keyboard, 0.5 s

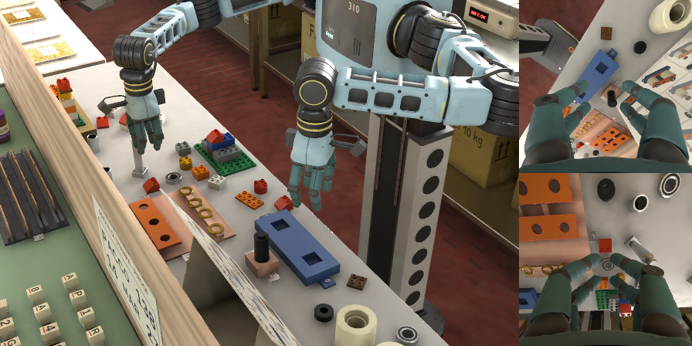R -267 774 1240, 0 100 1, -45 0 89, 12, tips 19 -14 131, 19 14 131, -19 14 131, -19 -14 131. L 82 705 953, 0 100 1, -37 1 -93, 44, tips 19 30 131, 19 -30 131, -19 -30 131, -19 30 131. Base. Camera 899, -1 57 82, 100 2 0

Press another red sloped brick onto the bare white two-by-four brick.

R> d10 f52 w5 k1 q1 x1
